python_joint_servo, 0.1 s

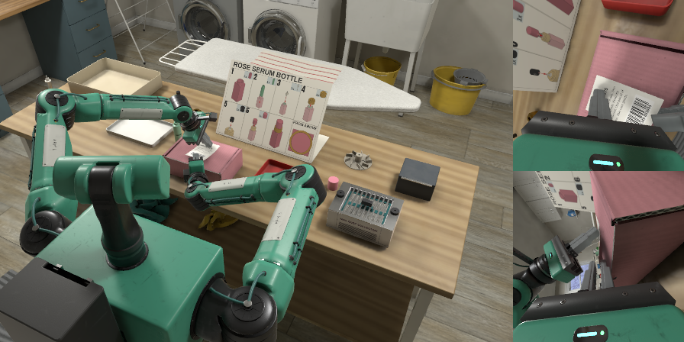R joints 92 -3 -117 90 -9 -60 28, 649 239 98, 82 56 -8, -7 -5 -100, 10. L joints 112 40 -124 86 101 -46 -43, 746 247 95, 41 -20 -89, -91 -12 -39, 0. Torso joints 517. Base. Camera -327 -458 1045, 69 33 -65, 43 -90 -1
right.servo_j([1.607, -0.055, -2.036, 1.576, -0.155, -1.041, 0.495])
right.gripper.move(0.010)
left.servo_j([1.955, 0.697, -2.159, 1.508, 1.759, -0.809, -0.750])
left.gripper.move(0.000)
torso.move(0.517)
base.move(0.000, 0.000, 0.000)

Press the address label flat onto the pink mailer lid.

right.servo_j([1.643, 0.011, -2.046, 1.726, -0.149, -1.115, 0.491])
left.servo_j([1.949, 0.694, -2.159, 1.502, 1.765, -0.812, -0.756])
torso.move(0.515)
